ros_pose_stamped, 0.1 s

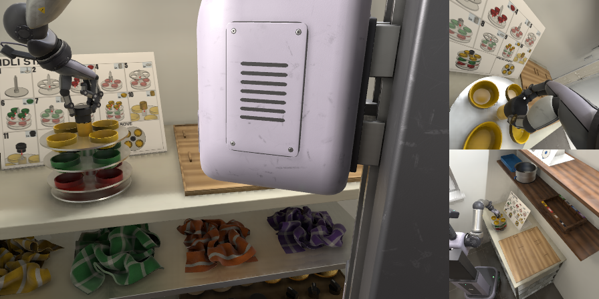R 504 -246 185, 0 0 -100, -27 -96 0, 32, tips 14 16 105, 21 61 106, 5 60 106, -9 36 47. Base. Camera -21 400 384, 28 -89 -35, -95 -30 0
pose: {position: {x: 0.5043, y: -0.2456, z: 0.1847}, orientation: {x: 0.990, y: -0.138, z: -0.001, w: 0.001}}
gripper: {position: 0.0319}
thumb: {thumb_x: 0.0142, thumb_y: 0.0158, thumb_z: 0.1046}
index: {index_x: 0.0205, index_y: 0.0609, index_z: 0.1057}
middle: {middle_x: 0.0049, middle_y: 0.0597, middle_z: 0.1055}
ring: {ring_x: -0.0088, ring_y: 0.0362, ring_z: 0.0469}
base: {forward: 0.0000, left: 0.0000, turn_left: 0.000}

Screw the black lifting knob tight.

pose: {position: {x: 0.5061, y: -0.2455, z: 0.1845}, orientation: {x: 0.991, y: -0.137, z: 0.000, w: 0.001}}
gripper: {position: 0.0165}
thumb: {thumb_x: 0.0162, thumb_y: 0.0371, thumb_z: 0.0990}
index: {index_x: 0.0185, index_y: 0.0499, index_z: 0.1032}
middle: {middle_x: 0.0049, middle_y: 0.0502, middle_z: 0.1025}
ring: {ring_x: -0.0088, ring_y: 0.0362, ring_z: 0.0468}
base: {forward: 0.0001, left: 0.0000, turn_left: 0.000}
